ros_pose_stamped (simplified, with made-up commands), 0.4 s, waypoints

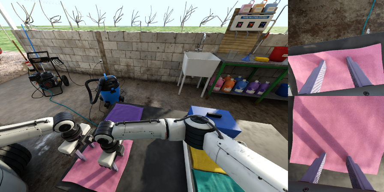R 343 129 20, 0 0 -100, 97 -24 0, 56. L 387 304 16, 0 0 -100, 97 -24 0, 57. Base. Head 0 37. Camera 156 -1 573, 80 0 -60, 0 -100 0
right_pose: {position: {x: 0.3426, y: 0.1290, z: 0.0196}, orientation: {x: -0.788, y: -0.616, z: 0.000, w: 0.000}}
right_gripper: {position: 0.0565}
left_pose: {position: {x: 0.3871, y: 0.3036, z: 0.0155}, orientation: {x: -0.786, y: -0.618, z: 0.001, w: 0.001}}
left_gripper: {position: 0.0565}
base: {forward: 0.0000, left: 0.0000, turn_left: 0.000}
head: {pan: -0.001, tilt: 0.650}

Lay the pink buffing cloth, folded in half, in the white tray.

right_pose: {position: {x: 0.3435, y: 0.1289, z: 0.0176}, orientation: {x: -0.788, y: -0.615, z: 0.000, w: 0.000}}
left_pose: {position: {x: 0.3872, y: 0.3036, z: 0.0124}, orientation: {x: -0.786, y: -0.618, z: 0.002, w: 0.001}}
base: {forward: 0.0000, left: -0.0001, turn_left: 0.000}
